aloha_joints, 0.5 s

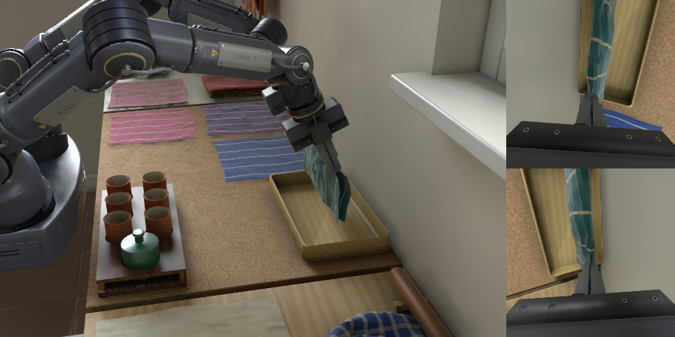R joints 12 48 26 70 -52 51 -63, 677 -217 176, 41 0 -91, 91 0 41, 2. L joints -23 63 9 52 -42 57 -47, 677 -37 177, 41 0 -91, -91 0 -41, 2. Torso joints 524. Base. Camera 342 -1169 676, 16 88 -45, 98 -19 -1
[-0.397, 1.106, 0.149, 0.908, -0.741, 0.998, -0.827, 0.02, 0.203, 0.833, 0.453, 1.216, -0.915, 0.894, -1.099, 0.02, 0.524, 0.000, 0.000, 0.000]

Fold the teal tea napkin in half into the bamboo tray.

[-0.398, 1.219, 0.088, 0.784, -0.817, 0.860, -0.803, 0.00, 0.188, 0.937, 0.407, 1.114, -0.992, 0.726, -1.077, 0.00, 0.524, 0.000, 0.000, 0.000]
